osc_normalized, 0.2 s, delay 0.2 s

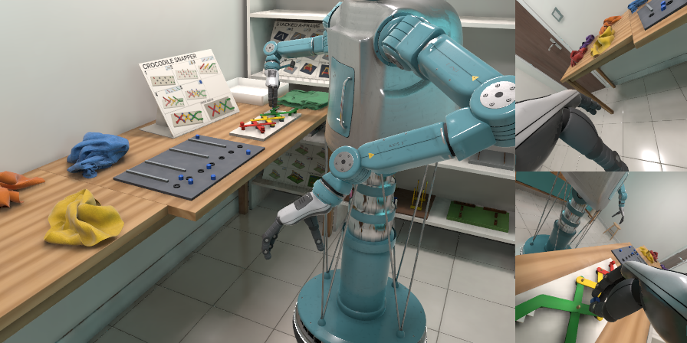R 219 -587 73, 1 0 -100, 28 96 0, 7, tips 16 36 124, 24 58 125, 7 58 125. L 348 400 27, 0 0 -100, -100 0 0, 96, tips 15 12 123, 21 -106 124, 4 -106 125. Base. Camera 540 1181 569, -13 -90 -41, -99 14 0

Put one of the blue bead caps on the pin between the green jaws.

[-0.011, -0.006, -0.017, 0.000, 0.000, 0.000, 1.00, 0.000, 0.000, 0.000, 0.000, 0.000, 0.000, 0.000, 0.000, 0.000, 0.000, 0.000, 0.000, 0.000, 0.000, 0.000, -1.00, 0.000, 0.000, 0.000, 0.000, 0.000, 0.000, 0.000, 0.000, 0.000, 0.000, 0.000, 0.000]
